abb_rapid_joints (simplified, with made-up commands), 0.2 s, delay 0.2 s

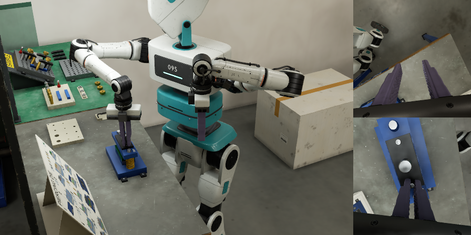R joints 104 21 -101 107 -79 81 -133, 392 -43 980, 0 0 -100, -59 81 0, 9. L joints 137 65 -109 117 118 -103 0, 350 299 1136, 0 0 -100, 78 62 0, 44. Torso joints 391. Base. Camera 1433 1108 1994, -66 -56 -51, -64 77 -2
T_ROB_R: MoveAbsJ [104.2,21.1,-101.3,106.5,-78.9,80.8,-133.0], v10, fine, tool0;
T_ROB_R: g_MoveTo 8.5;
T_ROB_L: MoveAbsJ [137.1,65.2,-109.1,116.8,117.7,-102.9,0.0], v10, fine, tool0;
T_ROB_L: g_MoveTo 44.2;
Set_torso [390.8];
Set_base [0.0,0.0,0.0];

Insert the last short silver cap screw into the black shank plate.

T_ROB_R: MoveAbsJ [107.1,20.5,-104.7,106.6,-76.8,77.7,-81.0], v80, fine, tool0;
T_ROB_R: g_MoveTo 0.3;
T_ROB_L: MoveAbsJ [137.1,65.1,-109.1,116.7,117.8,-103.0,0.0], v10, fine, tool0;
